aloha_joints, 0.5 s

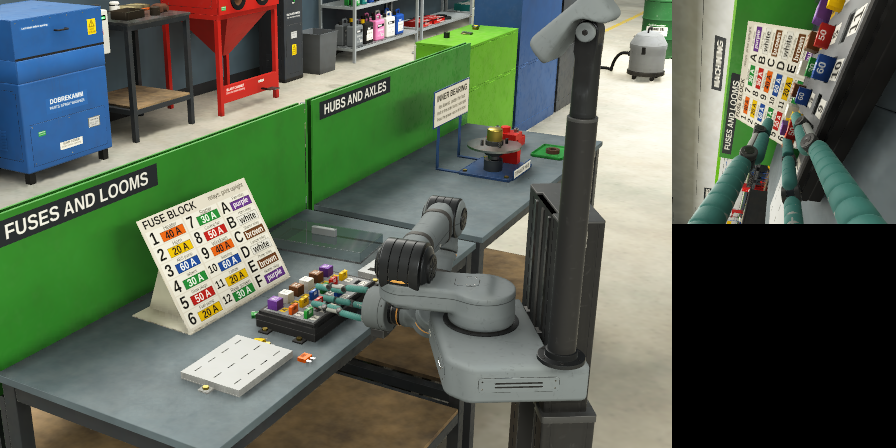R joints 15 99 81 128 62 112 -34, 375 -391 900, 84 -54 -5, -48 -70 -52, 34. Torso joints 748. Base. Camera 426 1730 1875, -4 -94 -35, -100 4 0
[0.268, 1.725, 1.418, 2.234, 1.090, 1.956, -0.590, 0.26, 0.748, 0.000, 0.000, 0.000]

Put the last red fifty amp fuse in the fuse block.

[0.277, 1.725, 1.446, 2.213, 1.092, 1.945, -0.590, 0.00, 0.748, 0.000, 0.000, 0.000]
